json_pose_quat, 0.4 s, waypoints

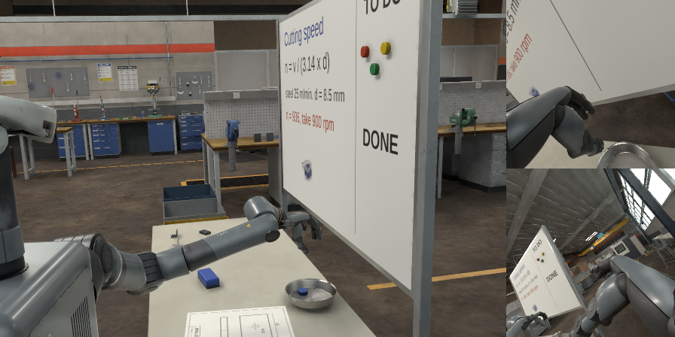R 498 -107 1174, -1 99 -11, 91 6 42, 96, tips 17 -13 122, 29 106 124, 6 107 125, -18 107 121. L 579 717 1045, 41 17 -89, -63 -66 -42, 47, tips 17 -15 123, 26 -79 125, 6 -78 125, -13 -40 67. Camera 384 -587 1523, 2 98 -18, 100 -3 -4
{"right": {"position": [0.498, -0.107, 1.174], "rotation": [0.363, -0.398, -0.632, -0.558], "gripper": 0.096, "thumb": [0.017, -0.013, 0.122], "index": [0.029, 0.106, 0.124], "middle": [0.006, 0.107, 0.125], "ring": [-0.018, 0.107, 0.121]}, "left": {"position": [0.579, 0.717, 1.045], "rotation": [0.164, -0.896, 0.379, -0.162], "gripper": 0.047, "thumb": [0.017, -0.015, 0.123], "index": [0.026, -0.079, 0.125], "middle": [0.006, -0.078, 0.125], "ring": [-0.013, -0.040, 0.067]}}

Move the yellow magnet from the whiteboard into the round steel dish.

{"left": {"position": [0.614, 0.680, 1.184], "rotation": [0.243, -0.851, 0.367, -0.288], "index": [0.027, -0.079, 0.125], "ring": [-0.013, -0.041, 0.066]}}
